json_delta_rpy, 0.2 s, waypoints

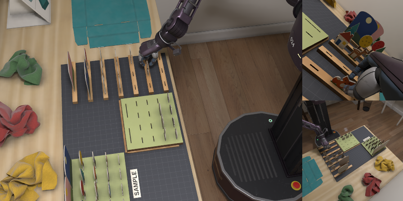R 591 -182 67, 7 0 -100, 100 -1 7, 7, tips 12 25 104, 13 53 105, 6 37 62, -9 34 55, -18 33 50. Base. Camera 727 744 1206, -9 -55 -83, -99 16 0

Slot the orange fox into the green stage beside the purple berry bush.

{"arm": {"position": {"x": -1.1, "y": 0.5, "z": -3.8}, "grip": 0.10, "thumb": {"thumb_x": -0.1, "thumb_y": -0.1, "thumb_z": 0.0}, "index": {"index_x": -0.1, "index_y": 0.0, "index_z": 0.0}, "middle": {"middle_x": 0.0, "middle_y": 0.0, "middle_z": 0.1}, "ring": {"ring_x": -0.1, "ring_y": 0.1, "ring_z": -0.5}, "little": {"little_x": 0.3, "little_y": 0.0, "little_z": 0.1}}, "base": {"forward": 0.1, "left": -0.1, "turn_left": 0.0}}
